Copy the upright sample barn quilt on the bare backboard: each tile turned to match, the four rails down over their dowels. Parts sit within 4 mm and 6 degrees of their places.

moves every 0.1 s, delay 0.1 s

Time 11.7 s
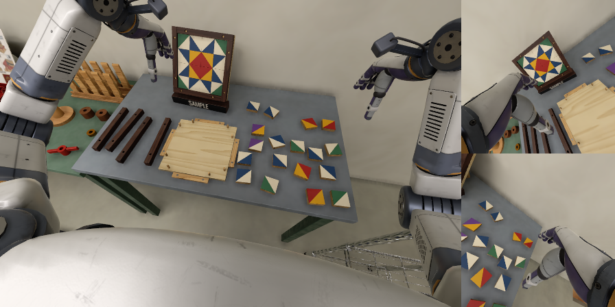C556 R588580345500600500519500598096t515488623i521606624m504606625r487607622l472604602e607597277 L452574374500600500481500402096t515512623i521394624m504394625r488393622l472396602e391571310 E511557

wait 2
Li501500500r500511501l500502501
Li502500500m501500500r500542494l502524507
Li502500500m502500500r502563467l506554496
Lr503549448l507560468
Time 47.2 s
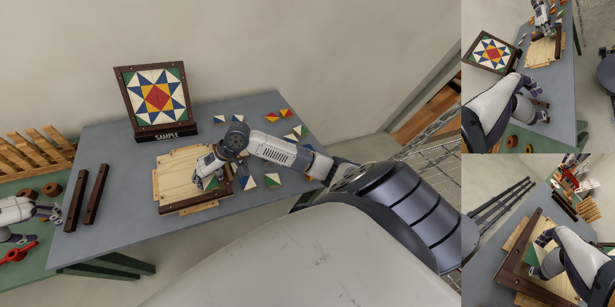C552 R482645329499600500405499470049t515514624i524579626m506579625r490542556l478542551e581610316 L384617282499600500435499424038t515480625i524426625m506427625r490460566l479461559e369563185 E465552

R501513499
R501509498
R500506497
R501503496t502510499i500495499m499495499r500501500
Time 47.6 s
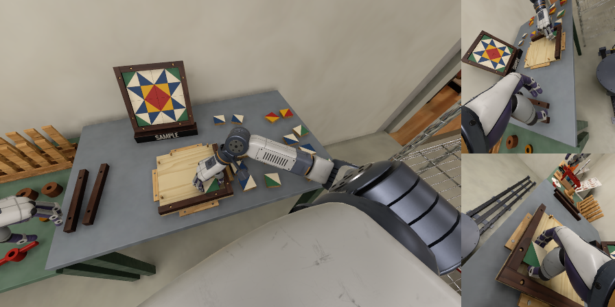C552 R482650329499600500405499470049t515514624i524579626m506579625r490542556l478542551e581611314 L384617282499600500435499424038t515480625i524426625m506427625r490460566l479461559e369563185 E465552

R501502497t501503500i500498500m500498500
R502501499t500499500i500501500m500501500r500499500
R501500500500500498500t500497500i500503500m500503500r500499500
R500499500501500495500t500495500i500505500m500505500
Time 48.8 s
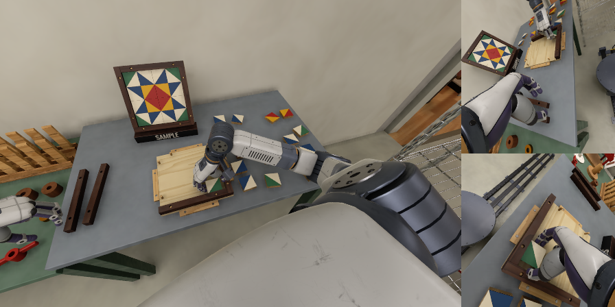C552 R486647329528596509409529472061t515509624i524585625m506585625r490541565l478540558e571611321 L384617282500600500435499424038t515480625i524426625m506427625r490460566l479461559e369563185 E465552

R507500502l501500501
Rl500500501
hold
hold
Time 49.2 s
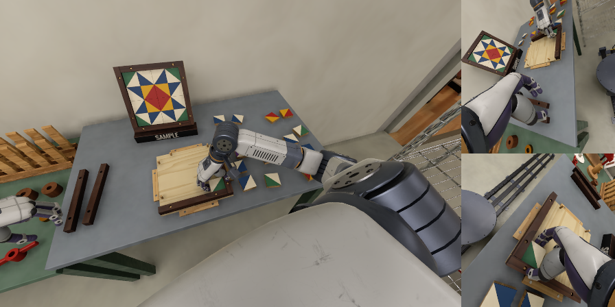C552 R488647330527596509409529472061t515509624i524585625m506585625r490541566l479539559e574609321 L384617282500600500435499424038t515480625i524426625m506427625r490460566l479461559e369563185 E465552

hold
R498498499500501499500
R496496498
R497488499
R501481500t500498500i500501500m500501500
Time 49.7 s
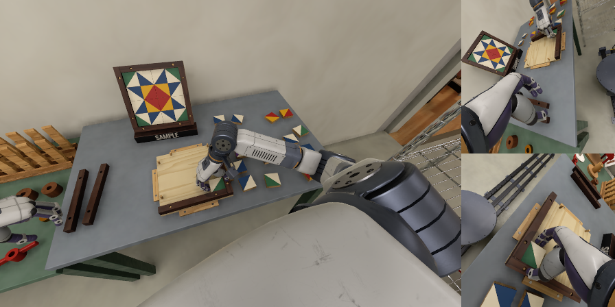C552 R487646330528596509409530472061t515509624i524585625m506585625r490541566l479539560e573610321 L384617282499600500435499424038t515480625i524426625m506427625r490460566l479461559e369563185 E465552

R513476506499500501500
R527479512499500503500
R542486520499500503500e544477495
R551494523499500504500
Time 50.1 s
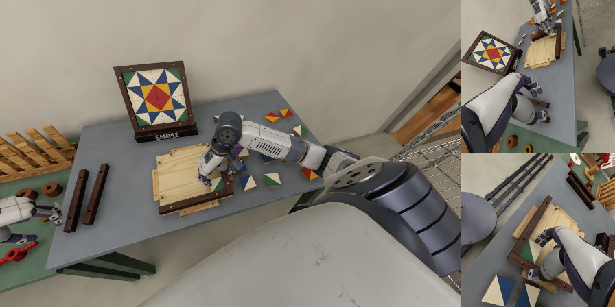C552 R492638332527596508408528472064t515507624i524586625m506586625r490541566l479539560e578606323 L384617282500600500435499424038t515480625i524426625m506427625r490460566l479461559e369563185 E465552

R555498525498500504500
R556500526498500504500
R556500526498500503500
R556500526499500503500e541452485
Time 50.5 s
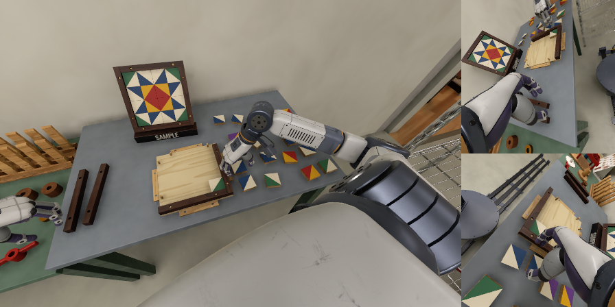C552 R512637341521598506407522472064t515507624i524586625m506586625r490541566l479539560e598592318 L384617282500600500435499424038t515480625i524426625m506427625r490460566l479461559e369563185 E465552

R555500526499500503500e534454485
R556500526499500504500e527465482
R555500526499499504500e519485479
R556500526499499503500
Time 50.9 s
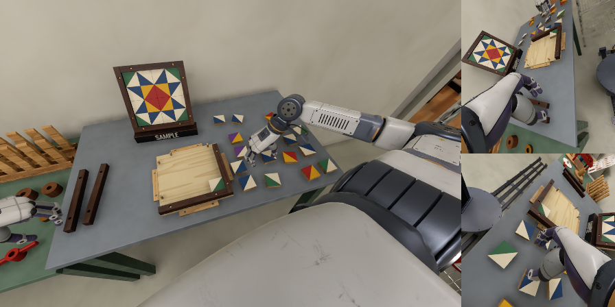C552 R533637351516599505406517471064t515507624i524586625m506586625r490541566l479539560e612575312 L384617282500600500435499424038t515480625i524426625m506427625r490460566l479461559e369563185 E465552

R555500525499500503500
R556501525499500503500
R557501525498500503500
R556501526498500503500
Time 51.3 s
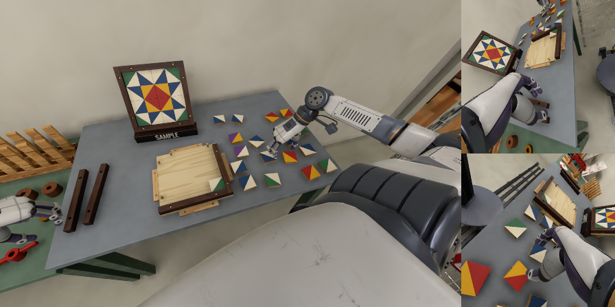C552 R555636361511599504405511471064t515507624i524586625m506586625r490541566l479539560e616577304 L384617282500600500435499424038t515480625i524426625m506427625r490460566l479461559e369563185 E465552

R554502525498500503500e499497504
R552505524499500503500e498494509
R542512519499500502500
R532520514499500503500
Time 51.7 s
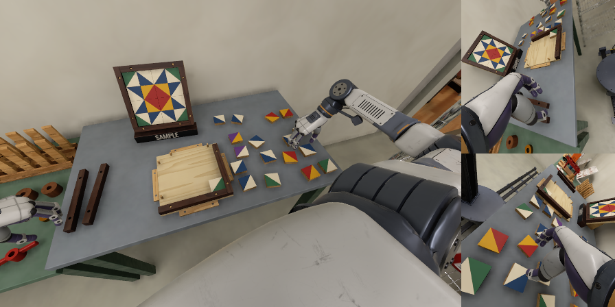C552 R576637371505600502405506470064t515507624i524586625m506586625r490541566l479539560e616577304 L384617282500600500435499424038t515480625i524426625m506427625r490460566l479461559e369563185 E465552

R519523509499499503500
R510522505499499503500
R503514502
R501506500
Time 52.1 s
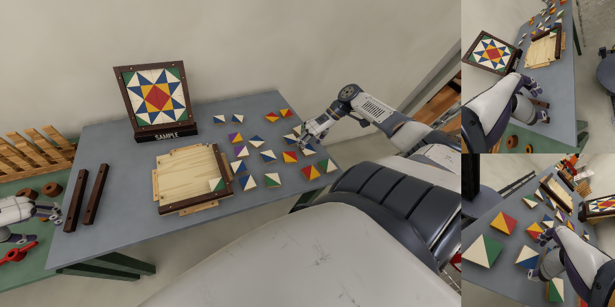C552 R585645375501600500405501470064t515507624i524586625m506586625r490541566l479539560e613579308 L384617282499600500435499424038t515480625i524426625m506427625r490460566l479461559e369563185 E465552

hold
hold
hold
R499505500
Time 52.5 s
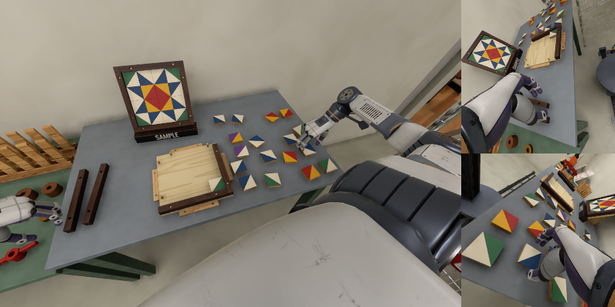C552 R585647375500600500405500469064t515507624i524586625m506586625r490541566l479539560e613580309 L384617282499600500435499424038t515480625i524426625m506427625r490460566l479461559e369563185 E465552

R499511500
R499514499
R500513500t500505500i500495500m500495500
R500510500
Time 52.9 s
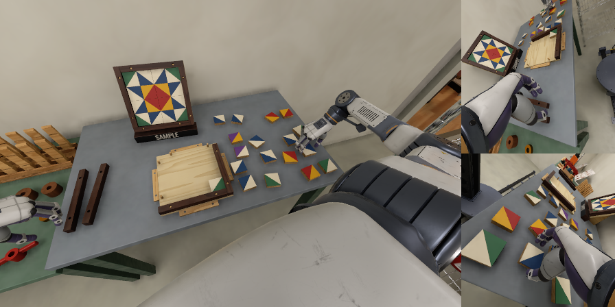C552 R585650375501600500405500469064t515507624i524586625m506586625r490541566l479539560e612581309 L384617282499600500435499424038t515480625i524426625m506427625r490460566l479461559e369563185 E465552

R500507500t500505500i500495500m500495500
Rt500504500i500495500m500495500
Rt500504500i500495500m500495500
Rt500499500i500495500m500499500
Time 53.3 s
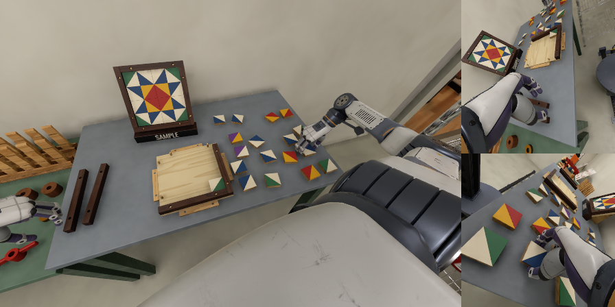C552 R585653375501600500405500469052t515512624i524579626m506579626r490541566l479539560e611583309 L384617282499600500435499424038t515480625i524426625m506427625r490460566l479461559e369563185 E465552

R500499500t500504500i500499500m500499500
R500493500t500510499i499498499m500497499r500500498l500500498
R499484500t501516498i499496499m500494498r500500497l501500497
R494474498t501513498i499494499r500500497
R485469494t501513498i500492499m500492498r500500497l501501497e510486493
